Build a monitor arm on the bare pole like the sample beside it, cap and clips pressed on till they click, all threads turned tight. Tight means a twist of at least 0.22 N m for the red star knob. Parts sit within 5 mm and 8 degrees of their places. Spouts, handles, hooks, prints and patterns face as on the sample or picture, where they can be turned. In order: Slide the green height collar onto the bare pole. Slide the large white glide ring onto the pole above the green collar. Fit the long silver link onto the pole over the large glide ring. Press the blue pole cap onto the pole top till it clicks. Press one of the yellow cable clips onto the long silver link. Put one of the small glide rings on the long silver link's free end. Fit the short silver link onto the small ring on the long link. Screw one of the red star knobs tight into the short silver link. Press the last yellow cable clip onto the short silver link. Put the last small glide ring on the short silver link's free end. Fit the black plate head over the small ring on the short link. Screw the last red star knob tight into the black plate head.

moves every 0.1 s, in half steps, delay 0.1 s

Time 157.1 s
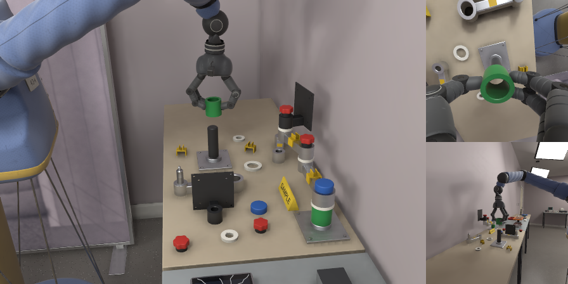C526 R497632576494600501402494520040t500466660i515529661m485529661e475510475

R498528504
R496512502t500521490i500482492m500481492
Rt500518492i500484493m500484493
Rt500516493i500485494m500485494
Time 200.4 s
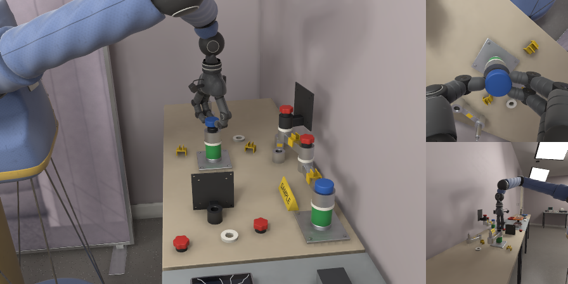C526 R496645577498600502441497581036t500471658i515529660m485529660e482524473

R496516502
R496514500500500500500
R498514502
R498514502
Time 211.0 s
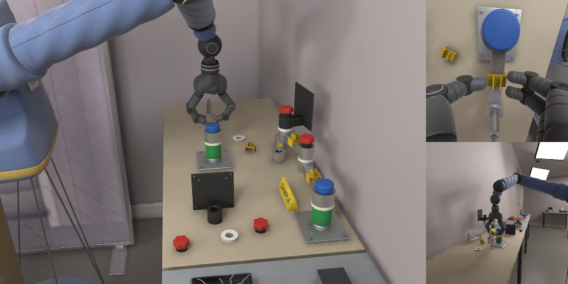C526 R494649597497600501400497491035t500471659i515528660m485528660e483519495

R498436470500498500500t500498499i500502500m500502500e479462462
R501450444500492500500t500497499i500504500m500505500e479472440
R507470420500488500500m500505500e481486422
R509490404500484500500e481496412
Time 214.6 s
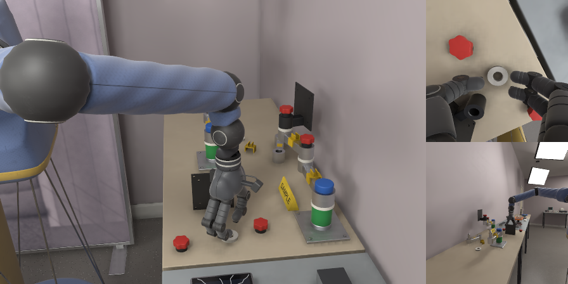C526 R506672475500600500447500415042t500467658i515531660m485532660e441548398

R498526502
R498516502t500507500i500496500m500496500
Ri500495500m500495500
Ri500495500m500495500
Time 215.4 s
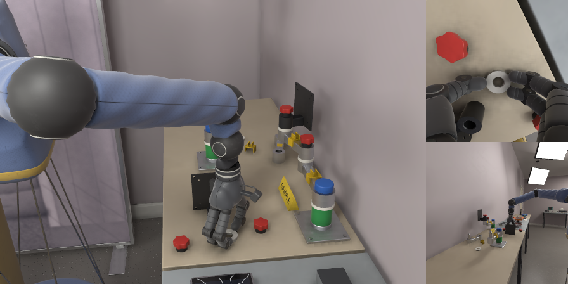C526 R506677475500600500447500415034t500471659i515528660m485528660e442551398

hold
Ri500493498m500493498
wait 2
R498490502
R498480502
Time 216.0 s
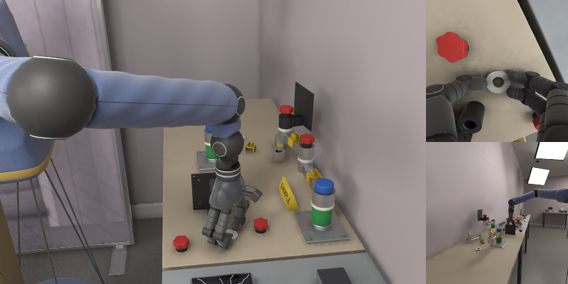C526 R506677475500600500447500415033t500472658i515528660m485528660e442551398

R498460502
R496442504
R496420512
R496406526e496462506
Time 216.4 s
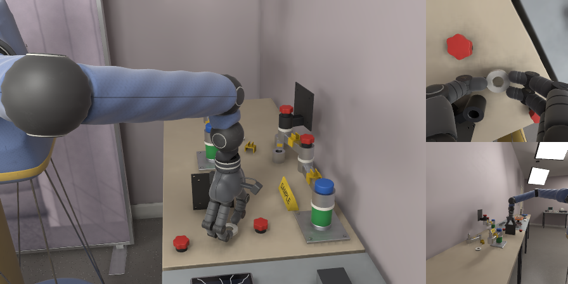C526 R506668476500600500447500415033t500472658i515527660m485527660e439548397

R495402546e510450522
R493412564
R491430582
R489446594
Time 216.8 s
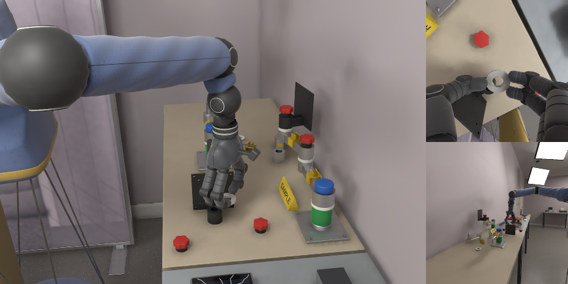C526 R505649486501600500447500415033t500472658i515527660m485527660e443537403

R488462604e551464563
R486470608e553462571
R488474608e551466573
R486474606500500500500e551474575
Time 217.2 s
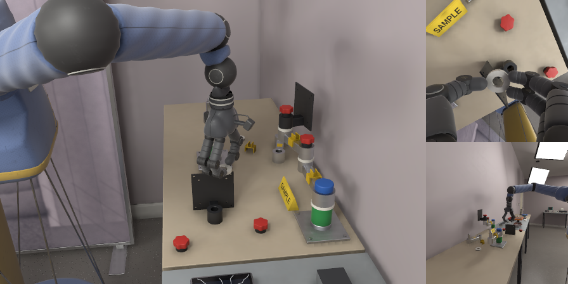C526 R503643505500600499447499415033t500472658i515527660m485527660e452531414

R486476608e549476577
R488474610e541456585
R488476608e533442592
R486474606500500500500e533452590
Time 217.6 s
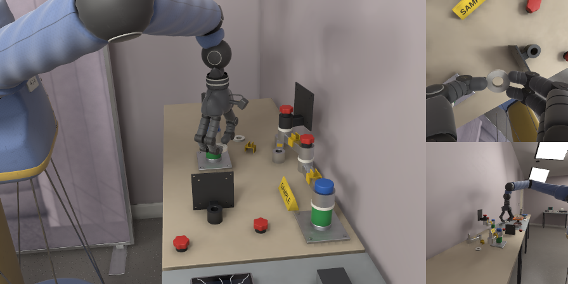C526 R501638530500600499447499415033t500472658i515527660m485527660e464518437

R486476606e535472587
R488476606e533482584
R488476606e531486586
R486474608e529486588
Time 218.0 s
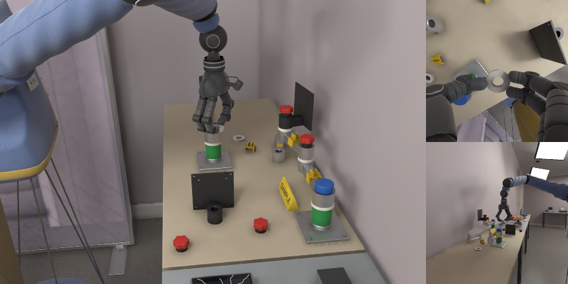C526 R499633552500600498447498415033t500472658i515527660m485527660e470512457

R486474608500498500500e527486590
R486476608e523488592
R486476608e519490592
R488476606e515490592
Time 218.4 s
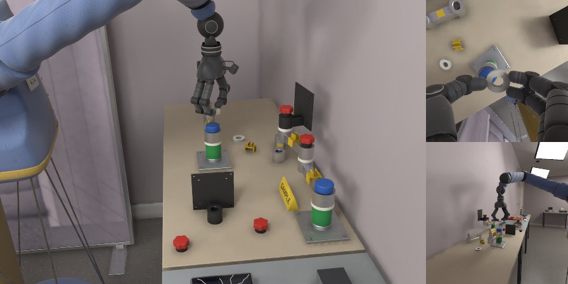C526 R496628575500600497447498415033t500472658i515527660m485527660e475508478

R486476606e513492594
R486476608500500500500e509494596
R486476608e505494596
R488480606e503496594
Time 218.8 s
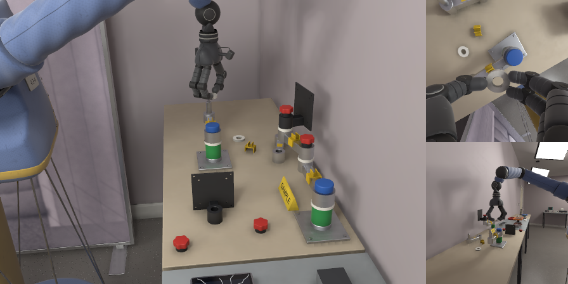C526 R494624594500600497447497415033t500472658i515527660m485527660e476506494

R489494594
R491514578
R493538554
R496552530
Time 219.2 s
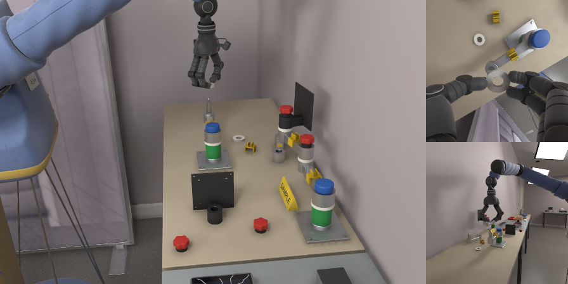C526 R493624616500600497447497415033t500472658i515527660m485527660e478508515

R496548512
R496532506
R496514502
hold
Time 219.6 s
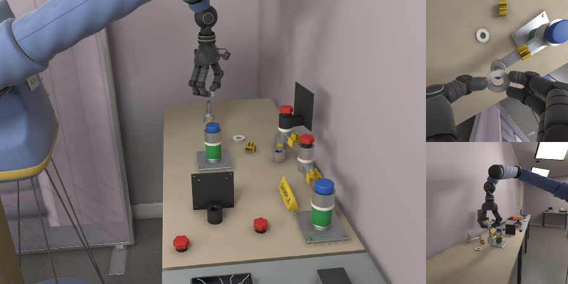C526 R492633618500600497447497415033t500472658i515527660m485527660e480512517

R498498502
hold
R498498502
hold
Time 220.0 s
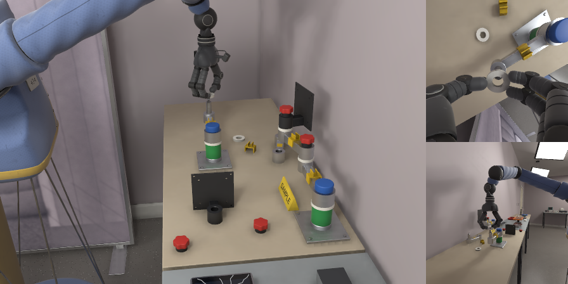C526 R492634618500600497447498415033t500472658i515527660m485527660e480513517

R498498500
R496500498498500498500
R496504498
R496506502498500498500
R498510502
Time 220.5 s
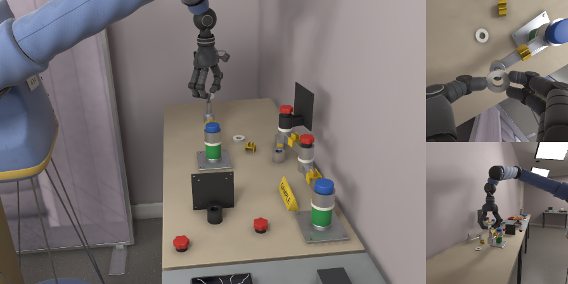C526 R492635618501600497447498415033t500472658i515527660m485527660e480513517

R498510502
R498508500
R498508500
R498508500
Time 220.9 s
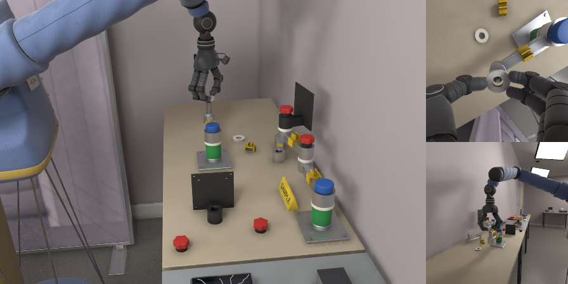C526 R492637618501600496447497415033t500472658i515527660m485527660e481514518

R496510502
R496510502
R498510502
R498508500
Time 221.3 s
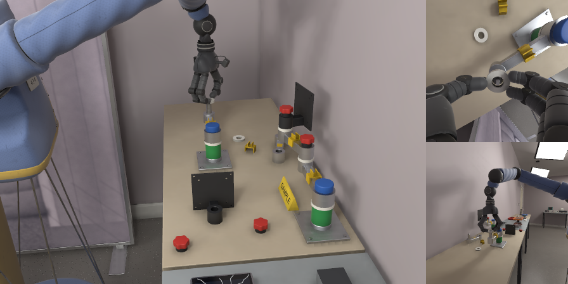C526 R492639618501600496447497415033t500472658i515527660m485527660e482516518

R498508500
R498508500
R498508502
R498508502
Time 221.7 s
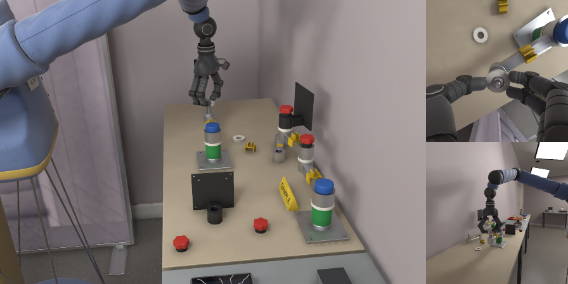C526 R492641617501600496447497415033t500472658i515527660m485527660e482517518

R498508502
R496508502
R496508502
R498510500
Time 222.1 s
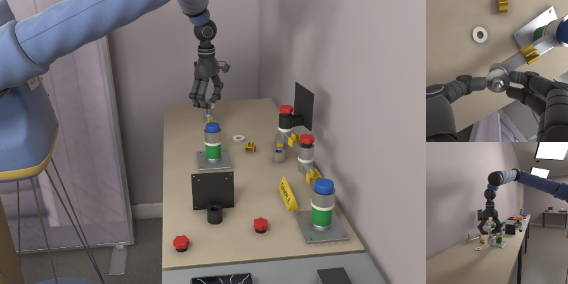C526 R492644617501600496447497415033t500472658i515527660m485527660e483519519

R498510500
R498508502
R496508502
R496508502
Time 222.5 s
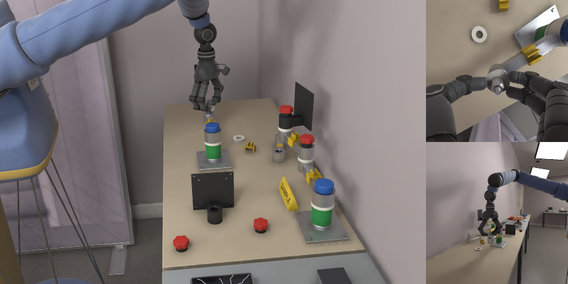C526 R492646617501600496447497415033t500472658i515527660m485527660e484520519

R498508500
R498508500
R498508502
R498506502
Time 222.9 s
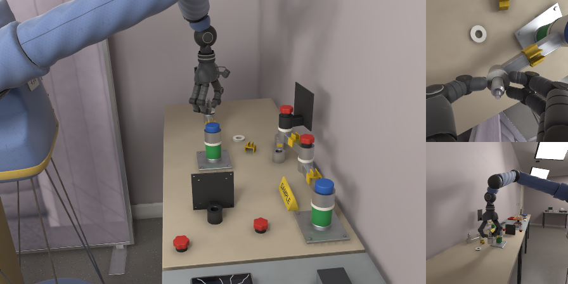C526 R492649617501600496447497415033t500472658i515527660m485527660e484522519

R498502502
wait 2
Rt500504499i500497499m500497499
Rt500501500i500499500m500499500
Rt500498500i500502500m500502500
Rt500497500i500503500m500503500
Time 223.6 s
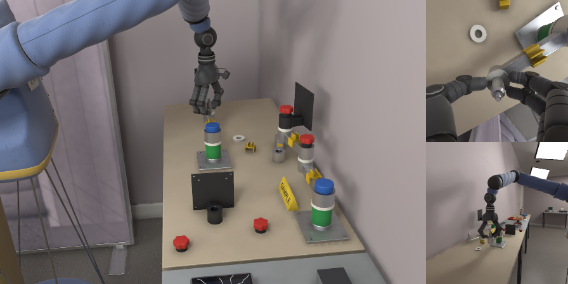C526 R492649617501600496447497415034t500471658i515528660m485528660e484522519

Rt500496500i500504500m500504500
R498496500t500497500
R498480500t500498500
R500462500
R510446496500502500500
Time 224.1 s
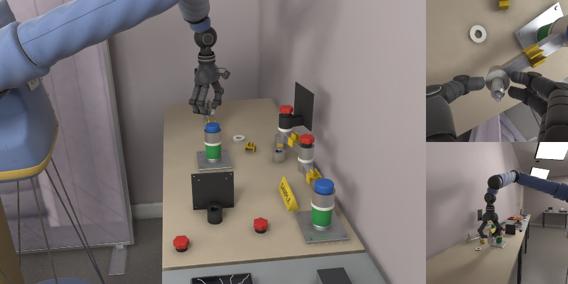C526 R492648617501600496447497415041t500468658i515531660m485531660e484521519

R524444490500506500500t500502500i500499500
R548460481500520500500t500501500i500498500m500498500
R568484471500536500500
R583506463502548498500i500499500e512524470
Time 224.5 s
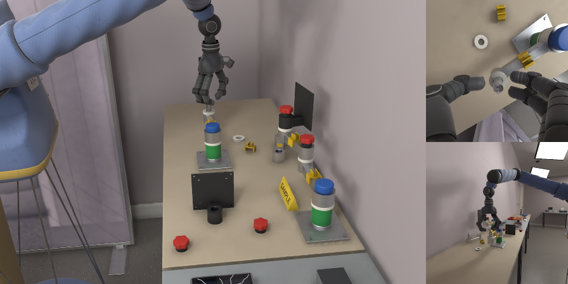C526 R498638615501600497442498419040t500469658i515530660m485531660e482517515

R591518459502554498500
R591520459502558498500
R591520459502560498500e516538478
R591520461502558498500e506514490
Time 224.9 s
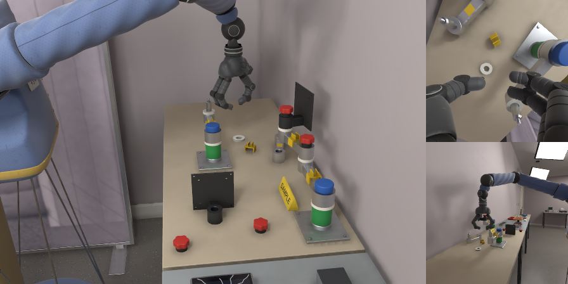C526 R519642605500600498413499451038t500469658i515530660m485529660e486525507

R593522461502558498500e504512494
R593520459502558498500
R591522459502556498500
R583522463502548498500
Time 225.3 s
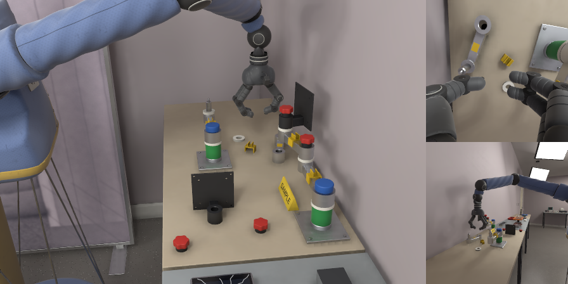C526 R539647597499600499400499492038t500469658i515530660m485529660e488529505

R566526471500538498500
R540528485500522498500
R516530494500508498500
R502518500500502498500
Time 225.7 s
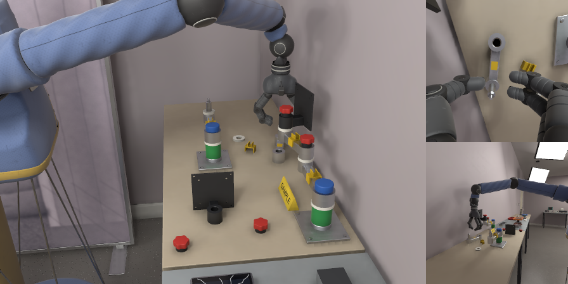C526 R552653591499600500401499515038t500469658i515530660m485529660e490537505

hold
hold
hold
R498514502
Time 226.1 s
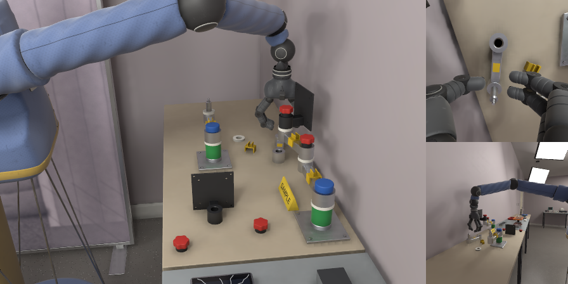C526 R552655591500600500401500516038t500469658i515530660m485529660e490537505

R500532502500502500500
R500550502
R500556502500504500500
R498560500e510540512
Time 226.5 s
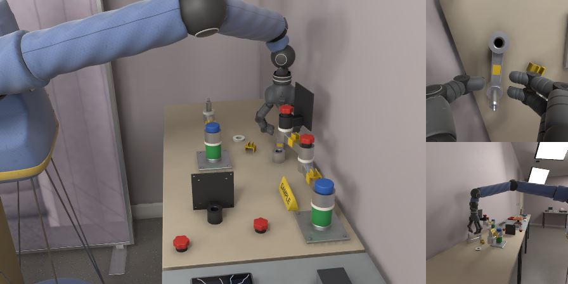C526 R552663591499600500401499517038t500469658i515530660m485529660e492543506

R500558500500502498500t500504500i500496500m500496500
R500546502t500512500i500489500m500489500
R498532500t500501500i500498500m500499500
R498514502t500507497i500494497m500494497
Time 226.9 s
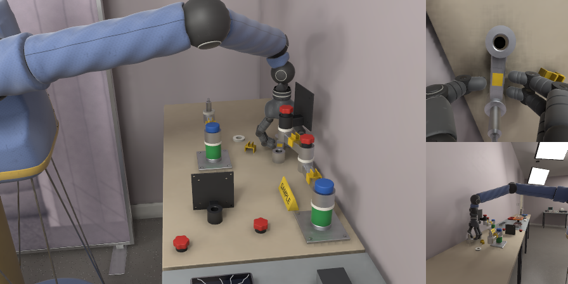C526 R553675591500600500402500518026t500475658i515524660m485523660e493549507

Rt500498499i500498499m500498499
Rt500508497i500490497m500490497
Rt500514493i500486494m500486494
R498496500t500518490i500484492m500484492
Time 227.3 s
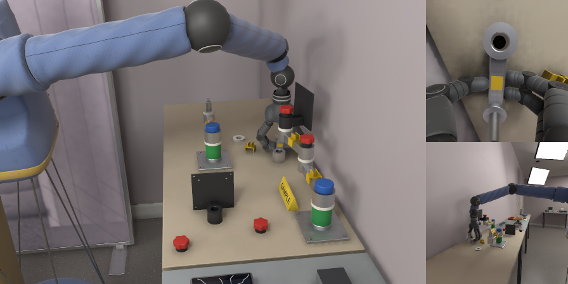C526 R553676591500600500402500518022t500476657i515520659m485520659e493550507

Rm500486493
Rt500519490i500483493m500484493
Rt500518491
Rt500517491i500484493
Rt500516491i500485493m500485493
R496488502t500514493i500487494m500487495
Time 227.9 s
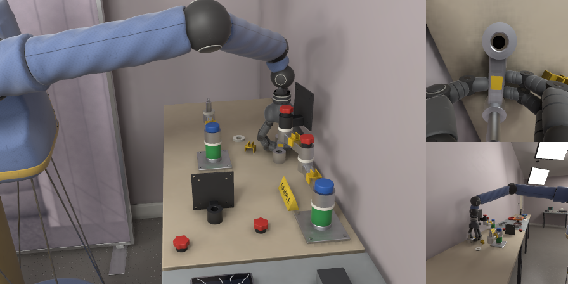C526 R553676591500600500402500518020t500477657i515519659m485519659e493550507

R496472502m500488495
R492446506t500513494i500488495
R482420512500498500500t500512494i500489495m500489495
R466408521498494500500t500511494
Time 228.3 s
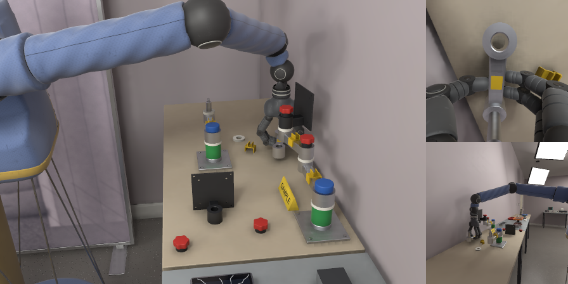C526 R552669592500600501402500518020t500477657i515520660m485520660e493547506

R446416533498486500500t500511495i500490495m500490495e486448514
R429428543498480500500e486450518
R421440547498478500500e488458522
R417444549498476502500t500510495e488462522
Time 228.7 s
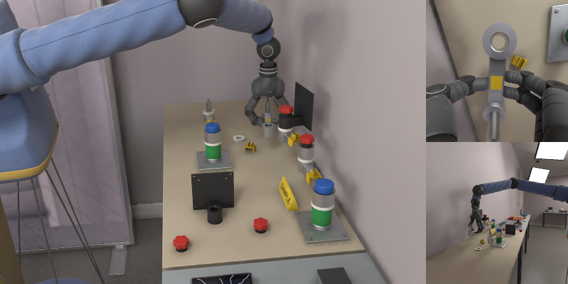C526 R538652600501600499400501505020t500477658i515520660m485520660e489533507

R417446551500476502500e488464526
R417446551500476502500e486464528
R417446551498476502500e486466530
R415444551498476502500e481460536
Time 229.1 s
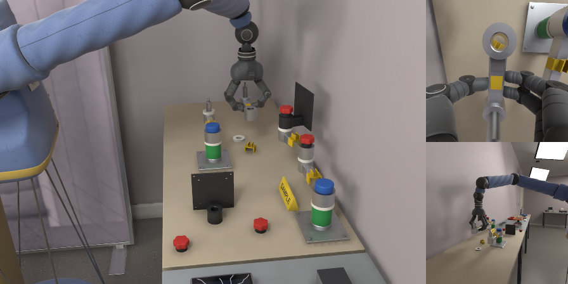C526 R521641610500600499401500487020t500477658i515520660m485520660e486524512

R417444551498476502500e469434542
R417446551500476502500e465432543
R417444551500476500500
R417446549498476500500
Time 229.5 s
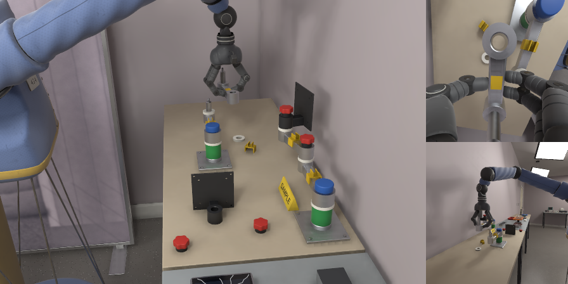C526 R506632619500600498404500472020t500477658i515520660m485520660e480513518

R419448549498478502500
R423460547500480502500
R435480541500486502500
R450506529500492502500
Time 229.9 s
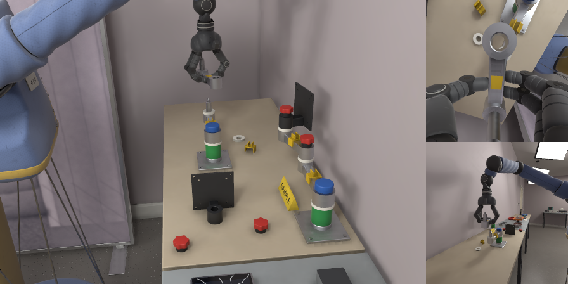C526 R489623630501600497410500457020t500477658i515520660m485520660e475505527

R470532520500496502500e506518524
R484540510
R492534504
R494518502
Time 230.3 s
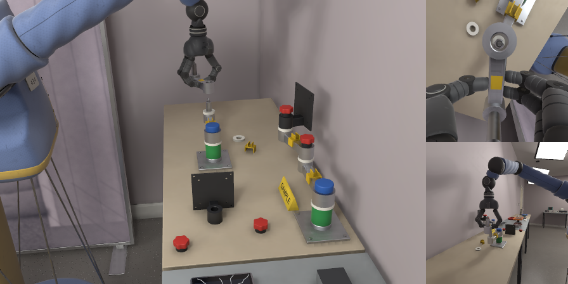C526 R485631632500600497411499455020t500477658i515520660m485520660e476509530

R496504502
hold
hold
hold
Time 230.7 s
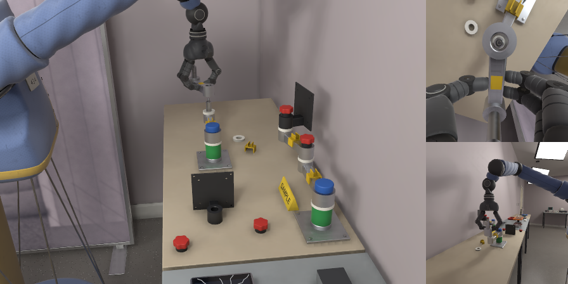C526 R485632632500600497411499455020t500477658i515520660m485520660e476509531

R498498500
R498504500
R496506502502500502500
R496508502
R496508502504500502500
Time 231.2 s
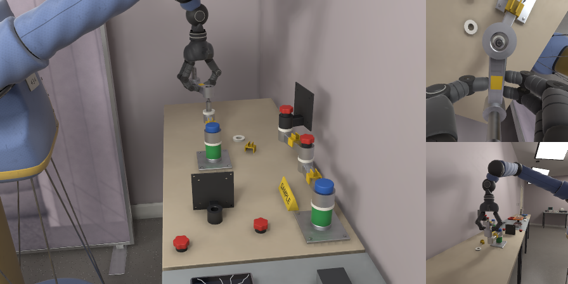C526 R484633632499600498411498455020t500477658i515520660m485520660e477511530

R496508502
R496506500
R498506500
R498506502
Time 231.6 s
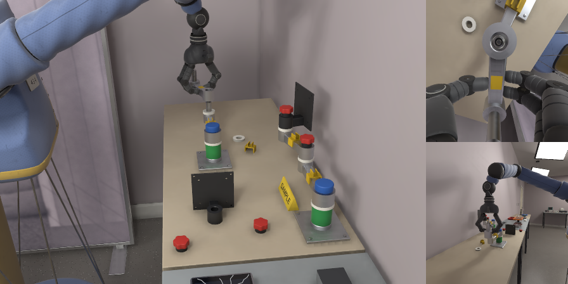C526 R484636632498600500411498455020t500477658i515520660m485520660e479513529

R498508502
R496508502
R496508500
R498506500502500502500
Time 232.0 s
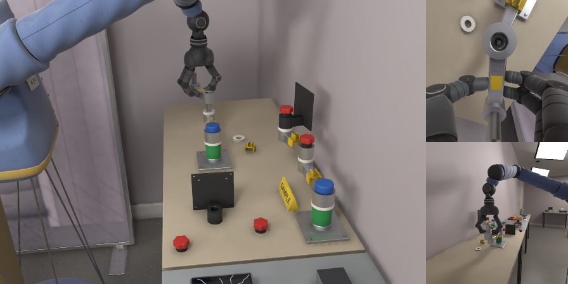C526 R484639632498600500411498455020t500477658i515520660m485520660e479515529

R498508502
R498508502
R498508502
R498506502502500500500
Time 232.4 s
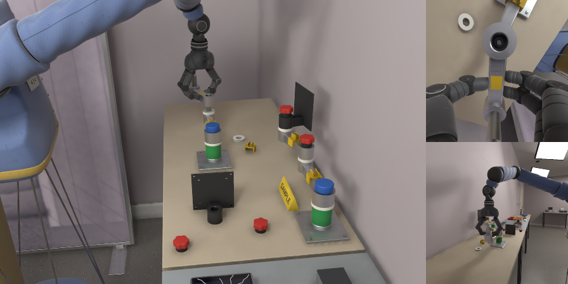C526 R484641632497600500411498455020t500477658i515520660m485520660e481517529

R498506500
R498506500502500500500
R496508500
R496508502
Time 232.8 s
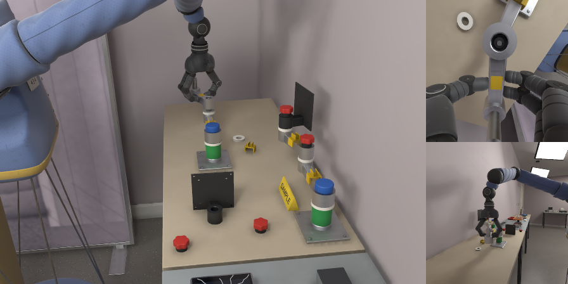C526 R484643632497600502411498455020t500477658i515520660m485520660e482519528

R496508502
R498508502
R498508500
R498504500
